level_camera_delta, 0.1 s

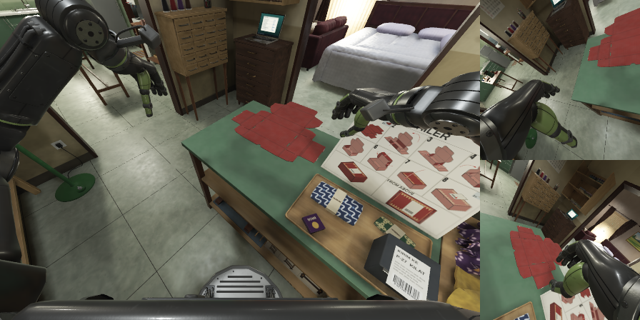R 271 259 354, -3 94 34, -8 -34 94, 40, tips 15 19 124, 21 74 126, 4 74 126, -13 74 121, -27 77 109. L -244 240 437, 0 100 0, 0 0 -100, 96, tips 15 12 123, 21 -106 124, 4 -106 125, -13 -107 122, -28 -104 102. Base. Head 0 49. Camera 1377, 0 75 66, 100 0 0

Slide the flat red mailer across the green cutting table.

R500522500500500500499t500500500i500500500m500500500r501500500 L500523500500500500500 B500500500
